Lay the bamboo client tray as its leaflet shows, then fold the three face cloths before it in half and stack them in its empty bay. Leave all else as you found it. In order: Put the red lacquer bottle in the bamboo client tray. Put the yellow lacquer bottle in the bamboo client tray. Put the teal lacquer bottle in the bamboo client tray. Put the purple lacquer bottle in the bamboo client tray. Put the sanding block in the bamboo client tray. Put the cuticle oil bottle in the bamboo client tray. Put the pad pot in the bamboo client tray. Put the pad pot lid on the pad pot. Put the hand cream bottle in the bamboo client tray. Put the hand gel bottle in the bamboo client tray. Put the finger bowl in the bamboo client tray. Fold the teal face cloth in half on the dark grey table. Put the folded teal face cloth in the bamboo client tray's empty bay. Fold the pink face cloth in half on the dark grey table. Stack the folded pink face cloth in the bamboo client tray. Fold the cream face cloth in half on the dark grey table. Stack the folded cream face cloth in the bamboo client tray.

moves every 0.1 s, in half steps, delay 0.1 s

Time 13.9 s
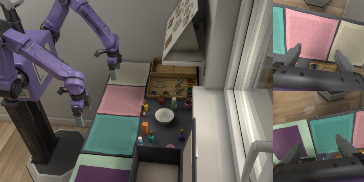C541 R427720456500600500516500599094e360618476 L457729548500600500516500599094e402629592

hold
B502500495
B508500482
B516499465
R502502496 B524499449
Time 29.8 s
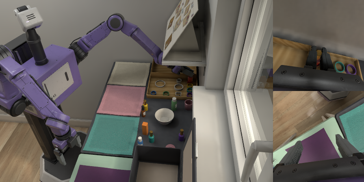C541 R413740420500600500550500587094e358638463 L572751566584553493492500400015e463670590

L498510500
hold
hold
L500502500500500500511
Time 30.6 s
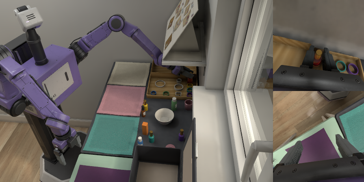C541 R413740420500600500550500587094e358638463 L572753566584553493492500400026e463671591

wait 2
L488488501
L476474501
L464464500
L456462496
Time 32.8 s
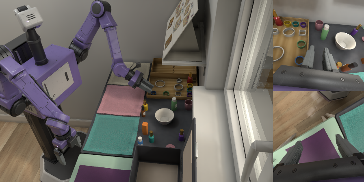C541 R413740420500600500550500587094e358638463 L505745526580553471465500406026e444649590

L441510447498510500500
L470522456500508500500
L502530466
L521532477
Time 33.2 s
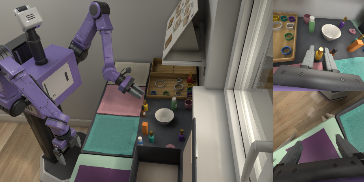C541 R413740420500600500550500587094e358638463 L493747516578553465459500409026e444649582

L527530485
L525526489
L520522491
L518518493
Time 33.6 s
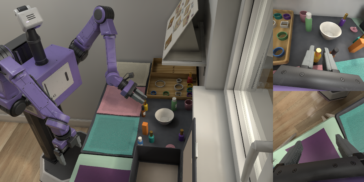C541 R413740420500600500550500587094e358638463 L497752513577553465458500409026e449653578

L512514495
hold
hold
hold
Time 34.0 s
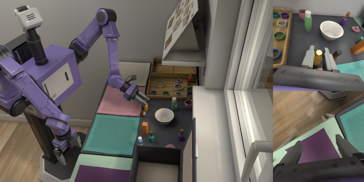C541 R413740420500600500550500587094e358638463 L500755512577553465458500409026e451655576

hold
hold
L500500502500500500497
hold
L500500500500500500497
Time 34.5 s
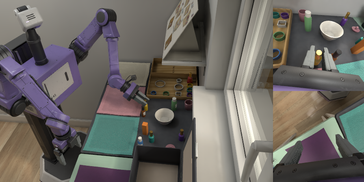C541 R413740420500600500550500587094e358638463 L500755512577553465458500409023e451655576

hold
L500500500500500500497
hold
L500500500500500500497
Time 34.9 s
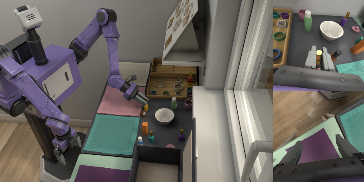C541 R413740420500600500550500587094e358638463 L500755512577553465458500409017e451655576

hold
L500498500500500500497
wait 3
L500482500
L502466500
